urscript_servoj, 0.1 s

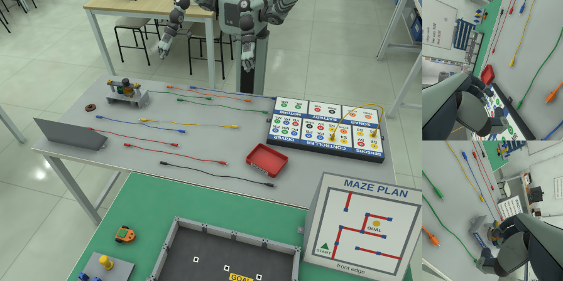R joints 136 17 48 94 59 0 -34, 587 -164 183, 6 -34 -94, 99 17 0, 14, tips 15 21 91, 14 58 91, 5 37 62, -9 34 56. L joints 144 30 47 116 77 3 -12, 493 269 184, -7 34 -94, -98 -21 0, 14, tips 14 -21 90, 14 -58 91, 5 -37 62, -9 -34 55. Torso joints 643. Base. Camera 1543 739 925, -57 -39 -73, -52 85 -5
servoj([2.3707, 0.2908, 0.8424, 1.6451, 1.0321, 0.0024, -0.5876]) # right
rq_move(211) # right
set_thumb([0.015, 0.021, 0.091]) # right
set_index([0.014, 0.058, 0.091]) # right
set_middle([0.005, 0.037, 0.062]) # right
set_ring([-0.009, 0.034, 0.056]) # right
servoj([2.5206, 0.5251, 0.8257, 2.0187, 1.3367, 0.0488, -0.2151]) # left
rq_move(210) # left
set_thumb([0.014, -0.021, 0.090]) # left
set_index([0.014, -0.058, 0.091]) # left
set_middle([0.005, -0.037, 0.062]) # left
set_ring([-0.009, -0.034, 0.055]) # left
set_torso([0.643])
set_base([0.000, 0.000, 0.0000])

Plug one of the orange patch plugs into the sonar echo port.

servoj([2.3282, 0.2211, 0.8068, 1.6513, 1.0480, 0.0817, -0.5713]) # right
rq_move(210) # right
set_ring([-0.009, 0.033, 0.055]) # right
servoj([2.4818, 0.3834, 0.7257, 1.9938, 1.2903, 0.0699, -0.1766]) # left
rq_move(209) # left
set_middle([0.005, -0.037, 0.061]) # left
set_base([0.000, 0.000, -0.0001])
